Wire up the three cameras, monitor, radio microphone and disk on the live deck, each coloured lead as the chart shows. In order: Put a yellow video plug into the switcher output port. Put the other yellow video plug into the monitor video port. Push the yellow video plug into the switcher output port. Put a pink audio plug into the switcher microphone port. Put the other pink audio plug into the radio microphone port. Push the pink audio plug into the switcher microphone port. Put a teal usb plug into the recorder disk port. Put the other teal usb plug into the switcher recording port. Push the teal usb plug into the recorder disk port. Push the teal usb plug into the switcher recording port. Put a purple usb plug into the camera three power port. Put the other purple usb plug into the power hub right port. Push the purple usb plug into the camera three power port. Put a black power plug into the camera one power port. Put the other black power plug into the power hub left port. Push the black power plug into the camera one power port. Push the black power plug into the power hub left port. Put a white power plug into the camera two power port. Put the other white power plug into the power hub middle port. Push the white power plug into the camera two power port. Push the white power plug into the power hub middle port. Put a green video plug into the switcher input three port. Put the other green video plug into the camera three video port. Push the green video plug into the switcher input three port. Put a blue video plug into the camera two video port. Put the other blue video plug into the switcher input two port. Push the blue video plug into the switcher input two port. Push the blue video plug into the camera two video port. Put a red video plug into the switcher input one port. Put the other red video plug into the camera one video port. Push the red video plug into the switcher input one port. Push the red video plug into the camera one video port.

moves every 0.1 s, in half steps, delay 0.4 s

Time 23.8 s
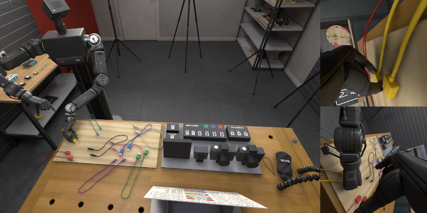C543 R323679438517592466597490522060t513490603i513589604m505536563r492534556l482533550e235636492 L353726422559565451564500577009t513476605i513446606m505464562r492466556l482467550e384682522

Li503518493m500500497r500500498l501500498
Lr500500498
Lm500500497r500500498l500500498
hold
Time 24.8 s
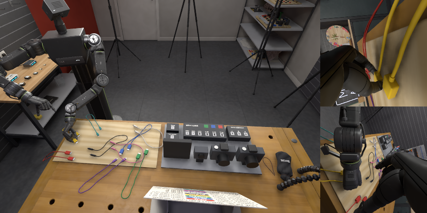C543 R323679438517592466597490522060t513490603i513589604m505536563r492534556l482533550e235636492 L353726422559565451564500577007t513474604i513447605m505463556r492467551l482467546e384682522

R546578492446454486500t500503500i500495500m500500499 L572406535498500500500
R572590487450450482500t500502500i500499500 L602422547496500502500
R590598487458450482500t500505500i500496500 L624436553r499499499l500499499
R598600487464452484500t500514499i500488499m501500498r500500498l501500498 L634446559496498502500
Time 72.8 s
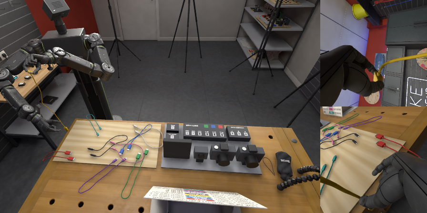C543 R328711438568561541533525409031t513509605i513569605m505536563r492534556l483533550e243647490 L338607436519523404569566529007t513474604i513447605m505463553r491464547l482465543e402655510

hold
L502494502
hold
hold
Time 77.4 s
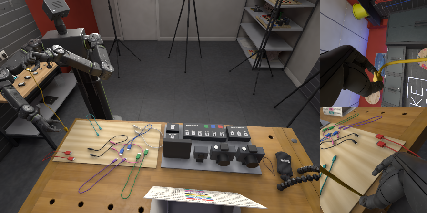C543 R328711438568561541533525409031t513509605i513569605m505536563r492534556l483533550e243647490 L338604437519523404569566529007t512474604i513447605m505463553r491464547l482465543e402653509

hold
hold
hold
hold
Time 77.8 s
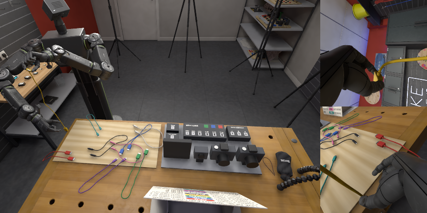C543 R328711438568561541533525409031t513509605i513569605m505536563r492534556l483533550e243647490 L338604436519523404569566529007t514474604i513447605m505463553r491464547l482465543e402653509

hold
hold
Lt501482494
hold
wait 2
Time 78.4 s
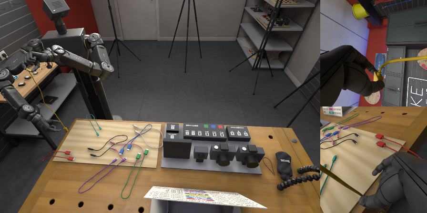C543 R328711438568561541533525409031t513509605i513569605m505536563r492534556l483533550e243647490 L338604436519523404569566529007t514474604i513447605m505463553r491464547l482465543e402653509

hold
hold
hold
hold
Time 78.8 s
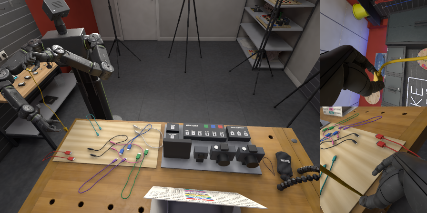C543 R328711438568561541533525409031t513509605i513569605m505536563r492534556l483533550e243647490 L338604436519523404569566529007t514474604i513447605m505463553r491464547l482465543e402653509

L502488504
L502474504498502500500
L506460502494512502500
L512452498490524506500
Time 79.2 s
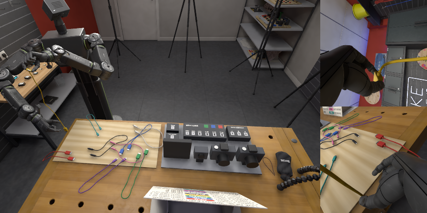C543 R328711438568561541533525409031t513509605i513569605m505536563r492534556l483533550e243647490 L338604436519523404569566529007t513474604i513447605m505463553r491464547l482465543e402653509

L520460494486536508500
L526470492482544510500
L528484492480550510500
L530490494480552512500
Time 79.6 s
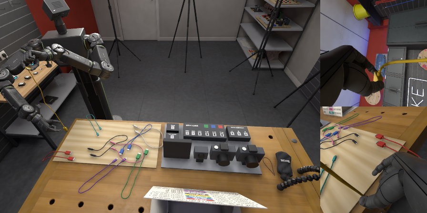C543 R328711438568561541533525409031t513509605i513569605m505536563r492534556l483533550e243647490 L338601436516521404570567526007t513474604i513447605m505463553r491464547l482465543e404650509

L528494494480554512500
L528496496478554512500
L528498494478554512500
L530498494478552512500
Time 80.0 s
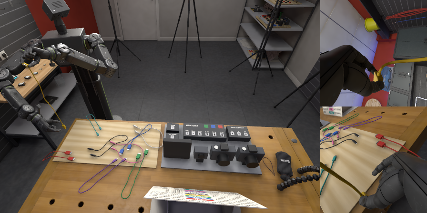C543 R329711438568561541533525409031t513509605i513569605m505536563r492534556l483533550e243647490 L341596435492513401570571504007t513474604i513447605m505463553r491464547l482465543e413649513

L532498494480552512500
L532500496480552512500
L530502498480552510500
L528506498480552510500
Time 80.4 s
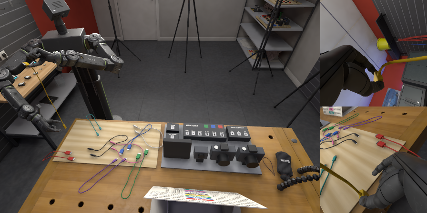C543 R329711438568561541533525409031t513509605i513569605m505536563r492534556l483533550e243647490 L343595434467502406564574479007t513474604i513448605m505463553r491464547l482465543e420644517

L522516500484546508500
L518526500486538506500
L508532502
L502530504494514502500
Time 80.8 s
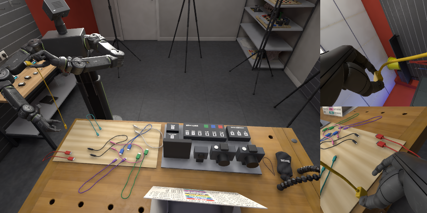C543 R329711438568561541533525409031t513509605i513569605m505536563r492534556l483533550e243647490 L348595433440487421548574452007t513474604i513448605m505463553r491464547l482465543e422633517

L500520504
L500510504
L500502504500500500500
hold
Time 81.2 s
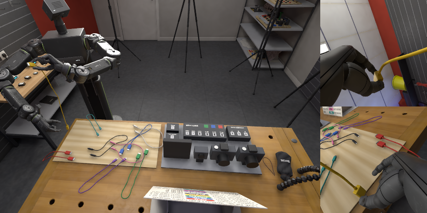C543 R329711438568561541533525409031t513509605i513569605m505536563r492534556l483533550e243647490 L350598433427480435535571439007t513474604i513448605m505463553r491464547l482465543e419633514

hold
hold
hold
hold
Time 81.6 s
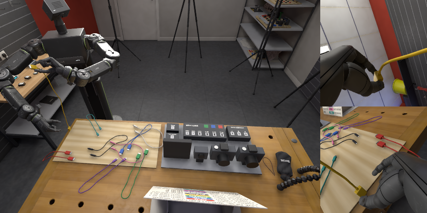C543 R329711438568561541533525409031t513509605i513569605m505536563r492534556l483533550e243647490 L350600433426479437533571438007t513474604i513448605m505463553r491464547l482465543e418634514

hold
Lt501481493
hold
hold
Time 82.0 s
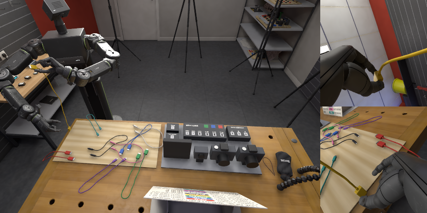C543 R329711438568561541533525409031t513509605i513569605m505536563r492534556l483533550e243647490 L350600433426479436534571438007t513474604i513448605m505463553r491464547l482465543e418634514

hold
hold
hold
hold
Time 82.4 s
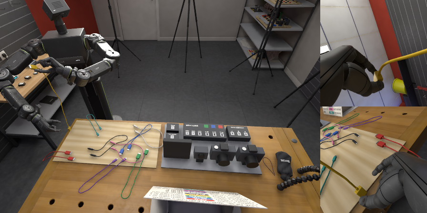C543 R329711438568561541533525409031t513509605i513569605m505536563r492534556l483533550e243647490 L350600433426479436534571438007t513474604i513447605m505463553r491464547l482465543e418634514

hold
hold
hold
hold
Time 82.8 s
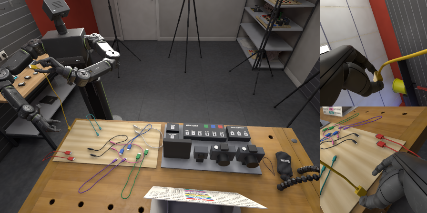C543 R329711438568561541533525409031t513509605i513569605m505536563r492534556l483533550e243647490 L350600433426479436534571438007t513474604i513447605m505463553r491464547l482465543e418634514

hold
hold
hold
R500476502
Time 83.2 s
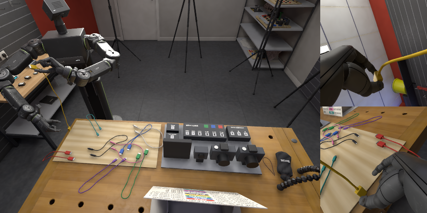C543 R329711438568561541533525409031t513509605i513569605m505536563r492534556l483533550e243647490 L350600433426479436534571438007t512474604i513447605m505463553r491464547l482465543e418634514

R500452502
R500420502
R500398504e486426494
R500382504e486414496
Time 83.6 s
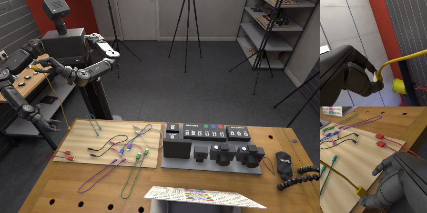C543 R329711438568561541533525409031t513509605i513569605m505536563r492534556l483533550e243647490 L350600433426479436534571438007t512474604i513447605m505463553r491464547l482465543e418634514

R500374504
R498372504
R500374504
R500390504
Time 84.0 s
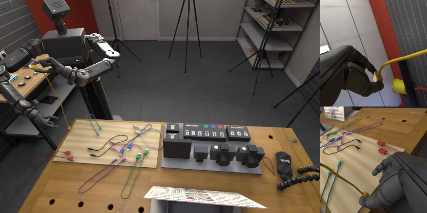C543 R329699438568561541532525409031t513509605i513569605m505536563r492534556l483533550e241639489 L350600433426479436534571438007t512474604i513447605m505463553r491464547l482465543e418634514

R500410504
R500440504
hold
hold
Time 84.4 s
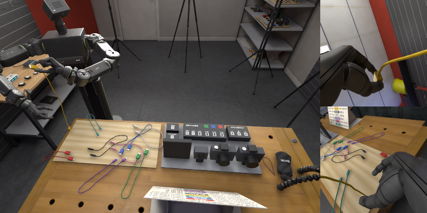C543 R329680438568561541532525409031t513509605i513569605m505536563r492534556l483533550e238625490 L350600433426479436534571438007t512474604i513447605m505463553r491464547l482465543e418634514

hold
hold
hold
hold
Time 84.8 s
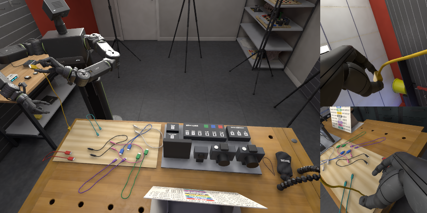C543 R329671439568561541532525409031t513509605i513569605m505536563r492534556l483533550e237619491 L350600433426479436534571438007t512474604i513447605m505463553r491464547l482465543e418634514

R500502512500498502500
R498506522500496508500e500498500
R496510538500494516500e492502504 Lt504481493
R490512548500494522500e488502506
R486512554496496528500e480506510
R478510550490502534500e480506510
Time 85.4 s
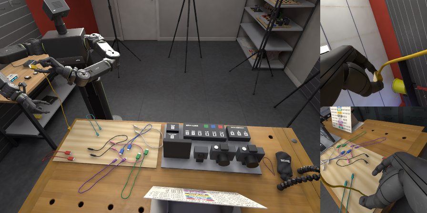C543 R328671440567561542533526409031t513509605i513569605m505536563r492534556l483533550e237619491 L350600433426479436534571438007t512474604i513447605m505463553r491464547l482465543e418634514

R476502540482508536500e476510512
R472492526472516534500e474510514 Lt501481493
R472476510462522528500e472510516
R474458496454528518500e474508516
